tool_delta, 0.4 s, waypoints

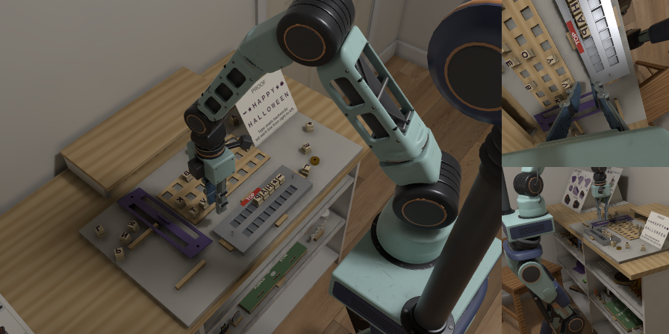R -101 998 761, 0 100 0, 64 0 -77, 24. Base. Camera 1095, -1 76 66, 100 2 0

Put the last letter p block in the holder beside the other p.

R352460499500499528500 B500500500
